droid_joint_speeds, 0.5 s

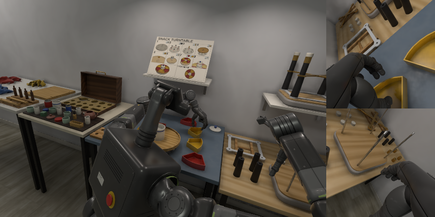R joints 145 65 -89 112 -100 101 -115, 521 -332 194, 0 0 -100, 92 -39 0, 96, tips 15 -12 123, 21 106 124, 4 106 125, -13 107 122, -28 104 102. L joints 119 39 -86 62 114 -75 -40, 683 217 76, -3 3 -100, -46 89 4, 45, tips 15 -17 124, 24 -76 125, 6 -76 125, -10 -41 66, -21 -39 59. Torso joints 81. Base. Camera -152 -439 594, 58 73 -37, 80 -59 8

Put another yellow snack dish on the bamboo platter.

[0.00, 0.00, 0.00, 0.00, 0.00, 0.00, 0.00, 0.00, 0.000, 0.000, 0.000, 0.000, 0.000, 0.000, 0.000, 0.000, 0.000, 0.000, 0.000, 0.000, 0.000, 0.000, 0.000, -0.05, -0.19, 0.02, -0.31, 0.00, -0.01, -0.14, 0.54, 0.000, 0.000, 0.000, 0.000, 0.000, 0.000, 0.000, 0.000, 0.000, 0.000, 0.000, 0.000, 0.000, 0.000, 0.000, -0.001, 0.000, 0.000, 0.000]
